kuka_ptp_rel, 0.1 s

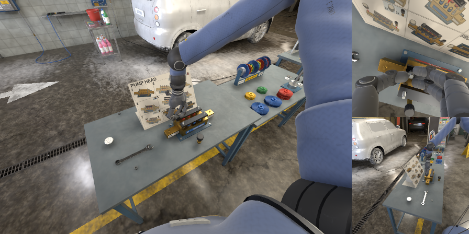R joints 120 30 -136 117 -52 10 -131, 679 -179 103, 0 0 -100, 52 -85 0, 7, tips 0 -15 158, 15 14 160, -15 14 160. Torso joints 720. Base. Head -15 46. Camera 134 -24 696, 67 -18 -72, -26 -97 0

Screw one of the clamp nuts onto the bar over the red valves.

PTP_REL {A1 -0.25, A2 0.06, A3 0.31, A4 -0.12, A5 -0.26, A6 -0.03, A7 -0.61}
GRIP(0.5)
SET_thumb({thumb_x 0.0, thumb_y 1.2, thumb_z 0.0})
SET_index({index_x 0.0, index_y -2.2, index_z 0.1})
SET_middle({middle_x 0.0, middle_y -2.2, middle_z 0.1})
